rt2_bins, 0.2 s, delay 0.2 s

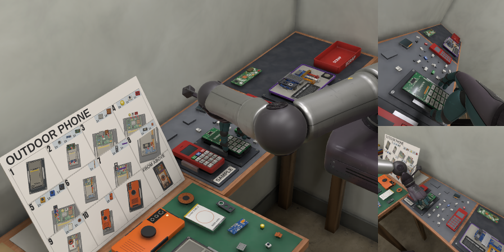R 456 62 41, 0 0 -100, 0 -100 0, 60, tips 15 10 124, 24 84 125, 6 84 125, -10 40 64, -22 40 57. Base. Camera -335 1189 1071, 52 -62 -58, -78 -63 -2

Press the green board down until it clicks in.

0 139 104 129 114 129 130 97 128 128 128 128 128 128 128 128 128 128 128 128 128 127 128 128 128 128
